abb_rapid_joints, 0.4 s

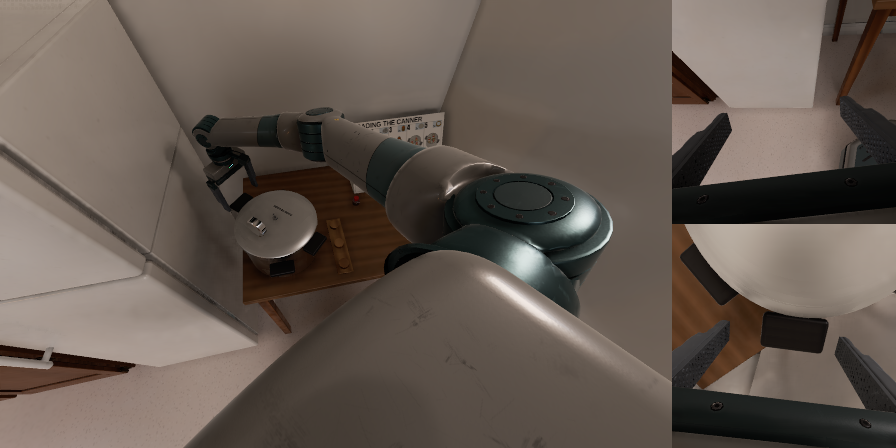R joints 69 20 -81 51 73 -79 18, 758 -215 957, 0 0 -100, -23 97 0, 124. L joints -28 -2 43 130 53 -83 124, 315 374 920, 61 -27 -74, -40 -92 0, 128. Torso joints 920. Base. Head -44 56. Camera 105 -50 1633, 40 -39 -83, -70 -71 0
T_ROB_R: MoveAbsJ [68.9,20.3,-81.0,51.2,73.4,-78.8,17.7], vmax, fine, tool0;
T_ROB_R: g_MoveTo 124.3;
T_ROB_L: MoveAbsJ [-28.0,-2.4,43.5,130.3,53.2,-83.3,124.3], vmax, fine, tool0;
T_ROB_L: g_MoveTo 128.0;
Set_torso [920.0];
Set_base [0.0,0.0,0.0];
Set_head [-44.4,55.8];

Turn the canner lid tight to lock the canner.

T_ROB_R: MoveAbsJ [66.0,20.0,-79.8,45.7,72.4,-75.3,19.0], vmax, fine, tool0;
T_ROB_L: MoveAbsJ [-28.0,-2.5,43.5,130.3,53.1,-83.3,124.3], vmax, fine, tool0;
